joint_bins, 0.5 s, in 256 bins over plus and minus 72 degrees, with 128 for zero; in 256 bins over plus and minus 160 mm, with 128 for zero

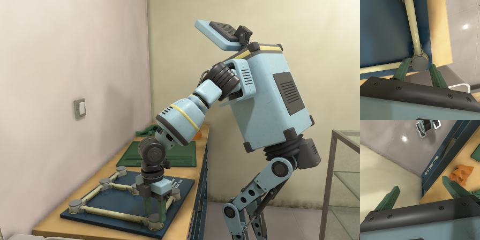R joints 108 73 -63 140 104 -104 84, 323 -299 1006, 0 0 -100, 27 96 0, 110. L joints 96 121 -120 74 -61 50 -152, 13 776 780, -1 0 -100, -100 2 1, 52. Torso joints 406. Base. Camera -507 1275 1249, 62 -75 -23, -77 -64 -2

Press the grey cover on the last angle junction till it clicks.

128 128 128 128 128 128 128 255 120 134 140 134 127 133 130 213 128 128 128 128
